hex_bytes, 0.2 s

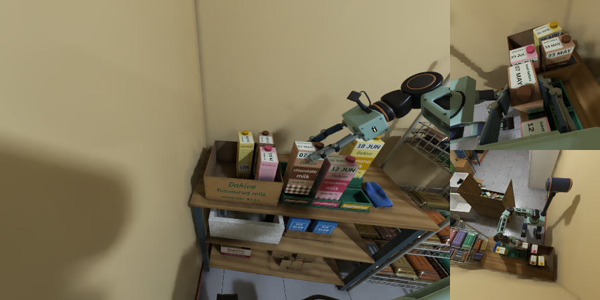R 290 308 435, -72 69 7, 12 1 99, 58. Base. Head 4 35. Camera 552, 0 58 81, 100 0 0

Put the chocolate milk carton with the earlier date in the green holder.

7C57FF80B80780D7DAA5C800800800800800
